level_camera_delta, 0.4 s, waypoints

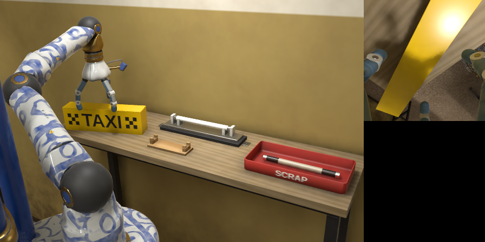R -293 476 1264, 2 100 2, -24 2 -97, 125, tips 0 -71 147, 61 35 147, -60 35 147. Base. Camera 581, -2 40 92, 100 4 0

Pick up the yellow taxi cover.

R502551508498500501501t500500500i500500500m500500500 B500500500
